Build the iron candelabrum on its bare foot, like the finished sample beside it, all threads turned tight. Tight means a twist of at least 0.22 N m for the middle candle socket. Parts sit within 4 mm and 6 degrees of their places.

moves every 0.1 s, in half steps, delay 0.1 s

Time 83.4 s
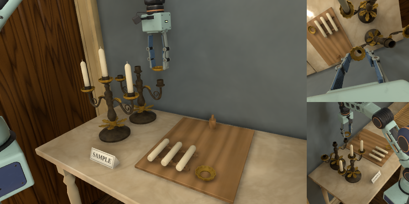C523 R503543451500600499425501566055e444459388

R425464565502486501500
R426476563499484502500
R429490563499482502500
R450514544500482500500
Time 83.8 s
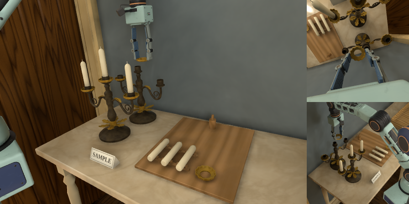C523 R487536465500600499418500557055e437459393

R474530522502486501500
R491524508502492501500
R499508502
hold
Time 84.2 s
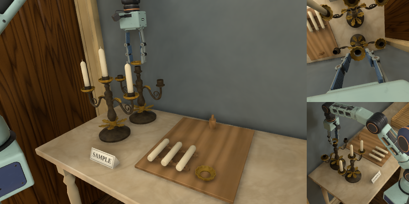C523 R482540470500600499413500550055e436461396

hold
hold
R500506500
R501510498
R501512498
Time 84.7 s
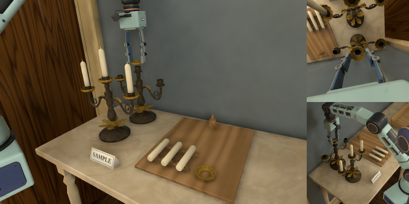C523 R481541470500600499413500550055e435461396

R500510500
R500510500
R500512500
R500512500
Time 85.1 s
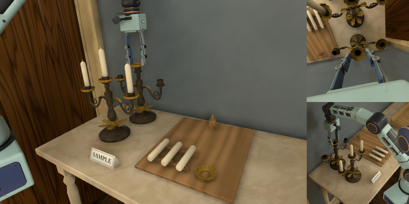C523 R482543470500600499413500550055e436461396

R500512500
R500510500
R500510500
R500510500
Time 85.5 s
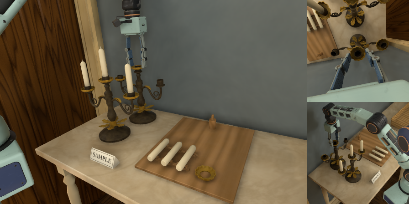C523 R482546470500600499413500550055e436462396

R500512500
R500510500500500500517
hold
hold
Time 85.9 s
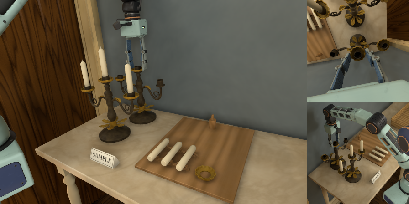C523 R482548470500600499413500550058e436462397

hold
hold
hold
R494480485500502500500
R491464467500506500500
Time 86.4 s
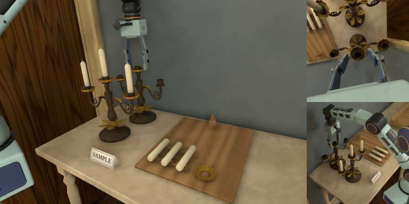C523 R482548470500600499413500550072e436462397

R502466439501516498500
R517482418500524500500
R530502405500524500500
R538520404499520502500
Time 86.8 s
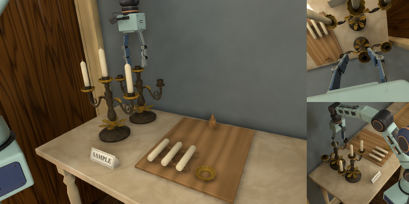C523 R482542458500600500419500559072e433453388

R544530409499518502500e503480469
R546536413499516502500
R546540413500516500500
R549542413498516499500
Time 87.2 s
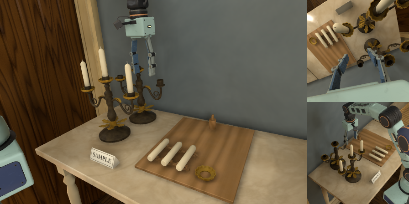C523 R491548438499600500428500569072e433448379

R548540418498516499500
R549542416498518499500
R546542416500520500500
R548542415500520500500
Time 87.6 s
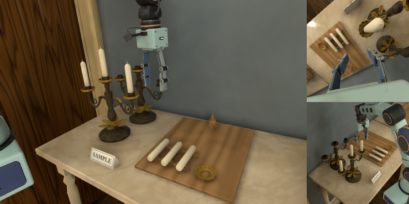C523 R501557420500600500437500578072e437447375

R548540418500518500500
R549542416498518499500
R549544413498518499500
R546542416500516500500
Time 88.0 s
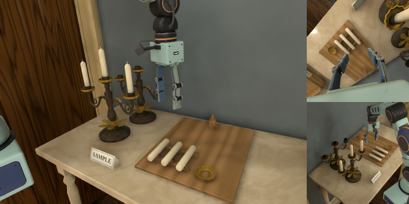C523 R512566401500600500449500586072e444449371

R546544416500514500500
R548546418498514499500
R545550421498516499500
R542554425498518499500
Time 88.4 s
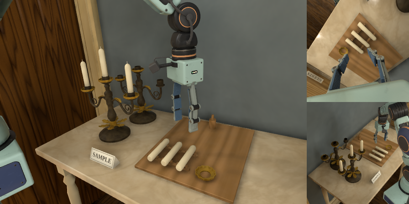C523 R522576383499600500460500592072e454453368

R539562428500520500500
R536564441500520500500
R523558460498518499500
R511546481500512497500
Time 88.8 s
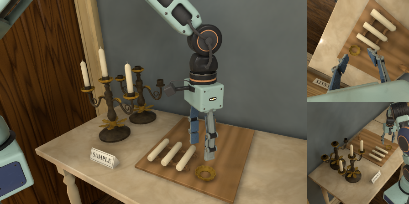C523 R531589368499600500473499596072e465461365

R502526494
R500508497500502500500
hold
hold
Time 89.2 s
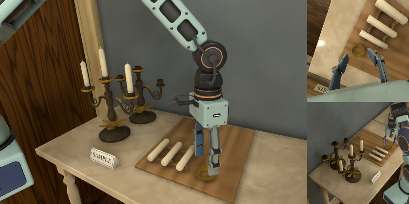C523 R532596365499600500479499598072e469465365

hold
hold
R499516502
R500532503
R502538501
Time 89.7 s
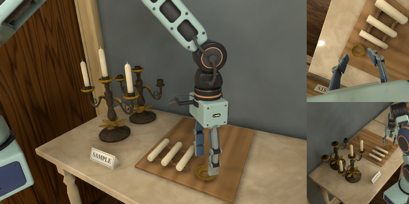C523 R532597365499600500479500598072e469465365

R500534500500500500460
R500520500500500500460
R500508500500500500460
R500502500501500498460
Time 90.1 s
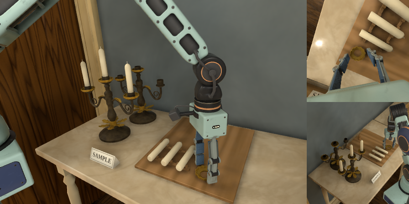C523 R532604365499600500479500598062e473469366

R498500499501500498490
R500500500500500500490
R500500500499500502490
hold
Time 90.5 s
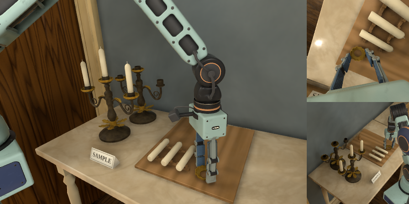C523 R532604365500600501479499598055e473469365

hold
hold
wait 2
R500476500
R499448504e472472505
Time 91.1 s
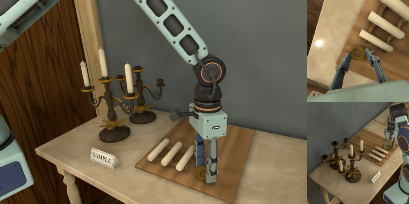C523 R532604365499600500479500598055e473469366

R494428523500502500500
R486422545500504500500
R480426564498504499500
R476436579500504500500
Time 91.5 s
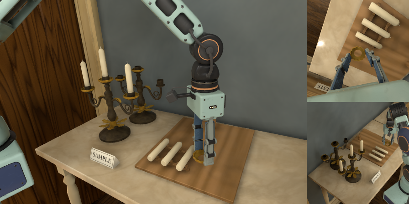C523 R530590370500600500480500598055e464462368

R475442589499504502500
R474446590
R470448592500502500500
R471450591503504500500
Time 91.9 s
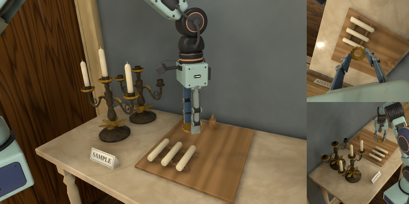C523 R525577388499600499483501599055e454457374

R473452592502504501500
R473452592
R471454591500502500500
R470452592502504501500
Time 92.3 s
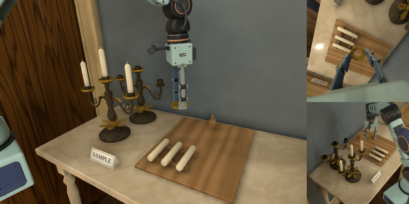C523 R519566408499600499485501599055e447455379

R470452592502504501500
R473454592
R471456593500502500500
R470460595500504500500
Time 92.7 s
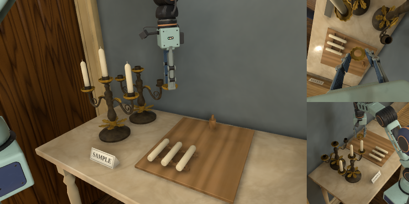C523 R512555428499600499488501599055e442456385

R470474595500504500500
R471488591503504500500
R480512564502504501500
R489528535500504500500
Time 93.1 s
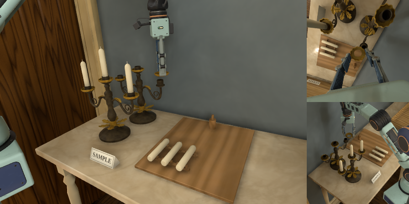C523 R506549448500600499491501600055e441461393

R497524513
hold
hold
hold
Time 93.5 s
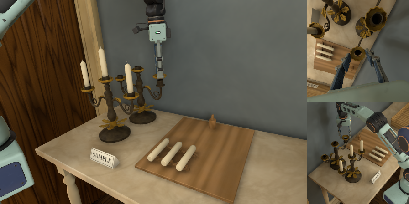C523 R505553453499600499492501600055e441465396

hold
R501504498
R501510498
R501512498
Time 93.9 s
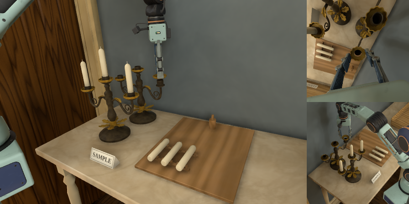C523 R505553453500600499492501600055e441465396

R500512500
R498512499
R498512499
R500510500
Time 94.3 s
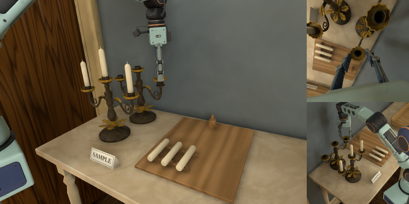C523 R505556453499600499492501600055e442465397

R502510501
R500510500
R500512500
R500512500
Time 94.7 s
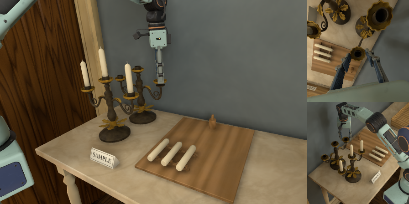C523 R505559453499600499492501600055e442466397

R500512500
R500508500500500500517
hold
hold
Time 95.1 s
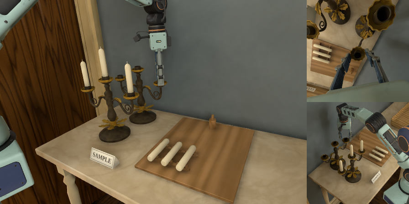C523 R505561453499600499492501600058e442466398

hold
hold
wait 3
R490484497502498501500
R478468492500494503500
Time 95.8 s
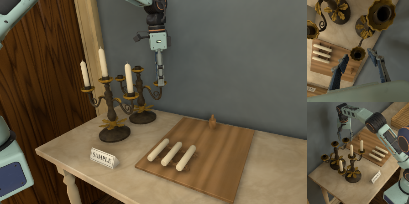C523 R505561453499600499492501600072e442466398

R476466482499486510500
R482476472497476519464
R492490454495470522500
R499500439495470522500
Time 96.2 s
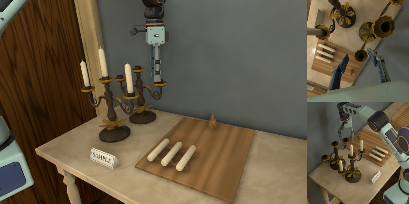C523 R500555449492600498482500598072e442463394

R504512420492470522500e530506486
R514522408492470519500
R520530405493472518500
R522534401492476516500
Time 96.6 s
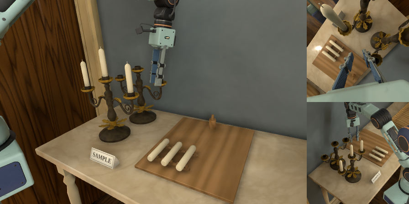C523 R501557433479597490460500591036e448463390

R524540403490476515500
R523546404487474515500
R523550407487472515500
R523554413486470517500
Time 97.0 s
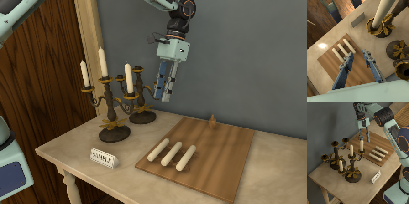C523 R506565412470593479443500582036e457467386

R520556426484470516500
R517558436483470514500
R513560451484468513500
R510562464484470513500
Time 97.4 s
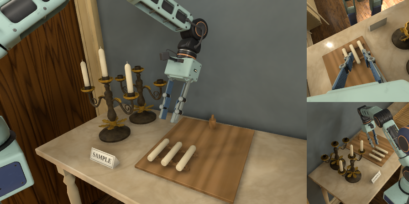C523 R511577395465586462426500568036e465477388

R505558478487476510500
R503548490491484505500
R501526496494492501500
R500508500
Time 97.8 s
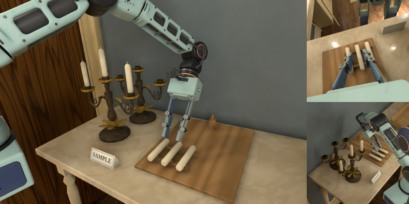C523 R512589390467579448416499554036e469488392

hold
hold
R502514501
R500530503
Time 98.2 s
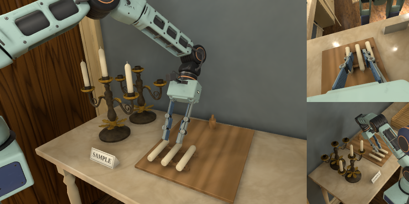C523 R512590390468578447415500553036e468489393

R500538503
R500536500
R500534500
R500528500503500500476
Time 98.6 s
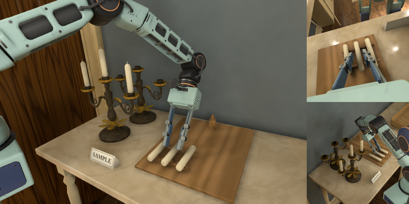C523 R512598390467578447415500553036e470494394

R500518500
R500508500500500500500
hold
hold
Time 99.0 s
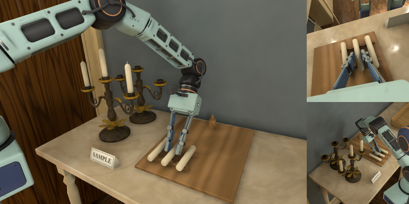C523 R512602390467579448415500553020e471496394

hold
R500502500500500500492
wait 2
R500478500
R500452500501500498500
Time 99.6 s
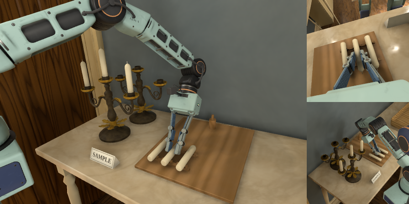C523 R512602390467579447415500553020e471496394

R499430507511504493500
R496424515519510487500
R494418529524514484500
R488416545525516482500
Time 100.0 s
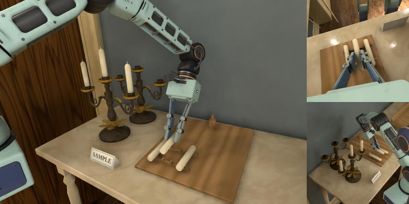C523 R512589392470584454417501555020e467482390

R487418559524514484500e447422479
R482422568521512484500e446436484
R480426577518512484500e449446486
R479430579518512484500
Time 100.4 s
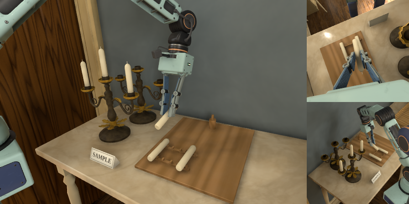C523 R509571403479594473423501564020e456465385

R481434578517510486500
R479436581517510486500
R476438582518510484500
R473440582520512483500
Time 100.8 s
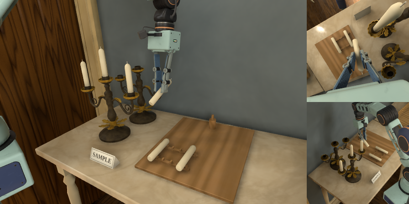C523 R505557421489599487428501570020e446456382

R468440582519512480500
R462442583519512480500
R457446579519512480500
R454448577518512479500
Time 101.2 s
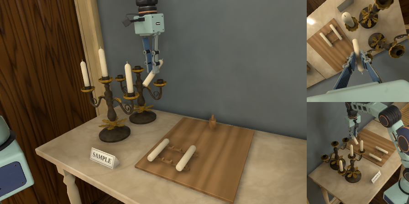C523 R498544439503600502435501576020e434449380

R448452574518514476500
R442452576518514476500
R437456572518512476500
R433460571518512476500
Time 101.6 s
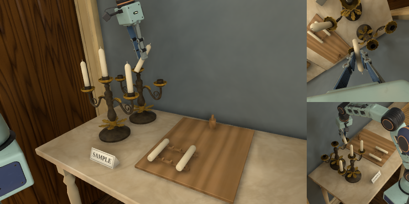C523 R486533455521597514443501582020e422443377

R429466566516512474500
R424472567515514476500
R426484563516514474500
R430498562516514472500
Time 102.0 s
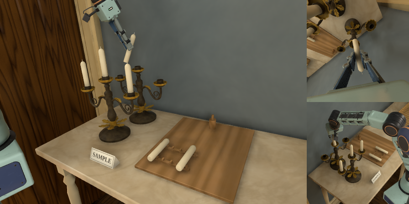C523 R471525470541589522452501587020e410442376

R439518551514514470500
R450534541512516471500
R464552530512516471500
R476564522513514472500
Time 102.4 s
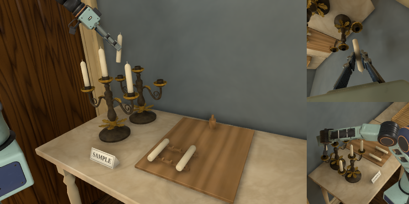C523 R458528482561575525462501592020e396446384

R488560511509508479500e435544540
R496550502506506490500
R498528499
R501510498501500498500
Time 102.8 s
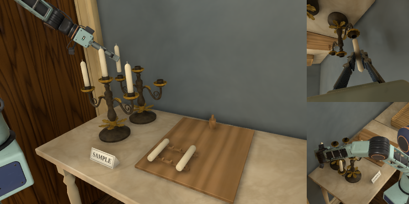C523 R455541485574562524469500595020e383455393

hold
hold
R500500500
R500504500
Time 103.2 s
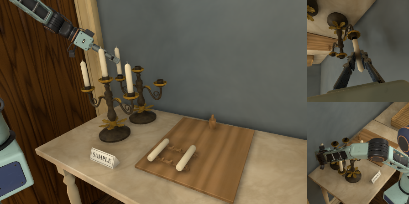C523 R455542485575562525469500595020e382456393

R500508500
R498512499501500498500
R498512499
R497510500
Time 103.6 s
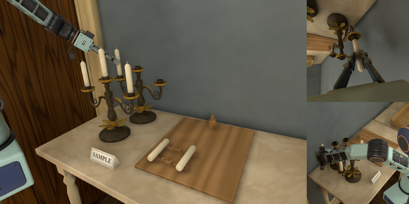C523 R454544485575561525469500595020e381457394

R500510500
R500512500
R500512500
R500512500
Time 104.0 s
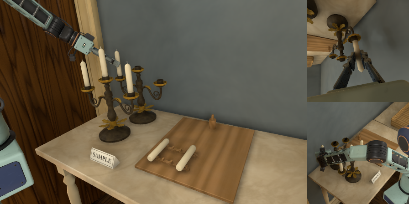C523 R454546485575561525469499595020e380458395

R500514500
R500514500
R500514500
R500512500
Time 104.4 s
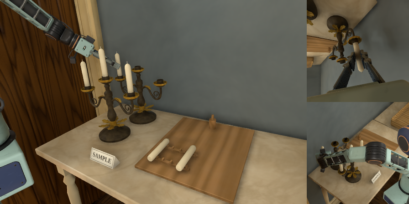C523 R454549485575561525469499595020e380459396

R500510500500500500517
hold
hold
hold
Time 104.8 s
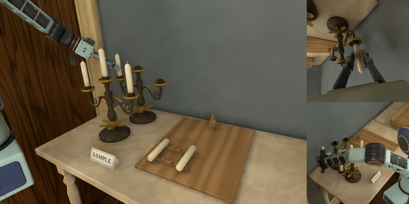C523 R454550485575561525469500595032e379460397

hold
hold
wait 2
R482484493
R462470486499498502500
